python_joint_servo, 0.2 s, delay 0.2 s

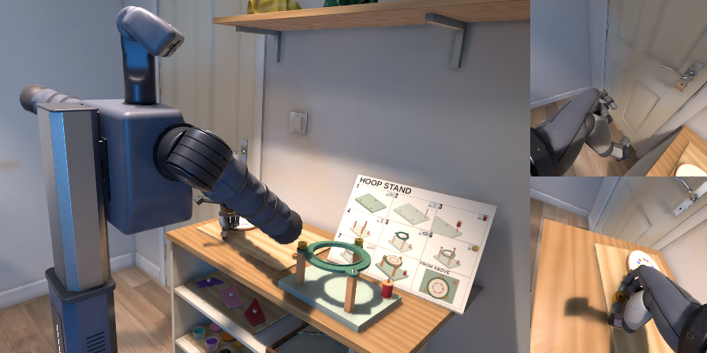R joints 51 1 -85 87 31 -59 33, 426 189 9, 0 0 -100, 57 82 0, 11, tips 17 27 107, 18 64 108, 6 43 74, -10 40 66, -22 39 59. L joints 64 118 -93 140 12 -49 154, 378 491 212, 68 -18 -71, -26 -97 0, 39, tips 15 -10 115, 15 -84 116, 6 -43 74, -10 -40 66, -21 -39 60. Torso joints 718. Base. Camera -348 -893 600, 64 72 -26, 76 -65 4
right.servo_j([0.885, 0.020, -1.478, 1.512, 0.546, -1.033, 0.578])
right.gripper.move(0.011)
right.move_thumb(0.017, 0.027, 0.107)
right.move_index(0.018, 0.064, 0.108)
right.move_middle(0.006, 0.043, 0.074)
right.move_ring(-0.010, 0.040, 0.066)
right.move_little(-0.022, 0.039, 0.059)
left.servo_j([1.123, 2.055, -1.617, 2.442, 0.213, -0.862, 2.695])
left.gripper.move(0.039)
left.move_thumb(0.015, -0.010, 0.115)
left.move_index(0.015, -0.084, 0.116)
left.move_middle(0.006, -0.043, 0.074)
left.move_ring(-0.010, -0.040, 0.066)
left.move_little(-0.021, -0.039, 0.060)
torso.move(0.718)
base.move(0.000, 0.000, 0.000)

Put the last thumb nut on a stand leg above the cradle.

right.servo_j([0.884, 0.020, -1.479, 1.513, 0.545, -1.033, 0.579])
right.gripper.move(0.000)
right.move_thumb(0.018, 0.034, 0.104)
right.move_index(0.019, 0.056, 0.105)
right.move_middle(0.007, 0.043, 0.071)
right.move_ring(-0.010, 0.040, 0.063)
right.move_little(-0.021, 0.039, 0.057)
left.move_ring(-0.010, -0.041, 0.065)
